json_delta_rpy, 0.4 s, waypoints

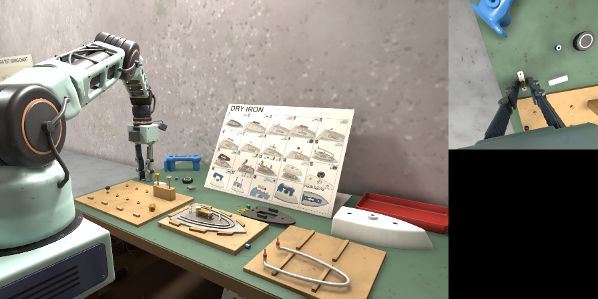R 546 422 862, -4 -1 -100, 11 -99 0, 27. Base. Camera -108 -480 1204, 75 62 -23, 63 -78 -2

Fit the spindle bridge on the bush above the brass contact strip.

{"arm": {"position": {"x": 0.0, "y": 0.4, "z": -2.0}, "rotation": {"roll": 0.1, "pitch": -0.1, "yaw": 0.0}, "grip": 0.07}}
